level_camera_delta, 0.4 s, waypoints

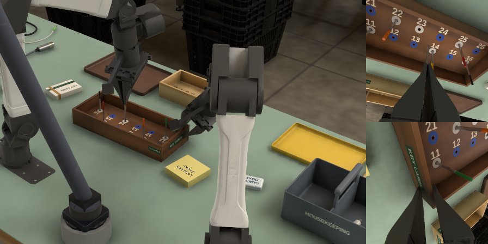R 39 837 1243, -36 82 44, -70 -55 45, 18. L -108 776 1285, 10 97 21, -92 0 40, 3. Camera 875, 3 54 84, 100 -5 0

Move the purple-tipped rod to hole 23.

R500500501500500500499 L513512482501499498497
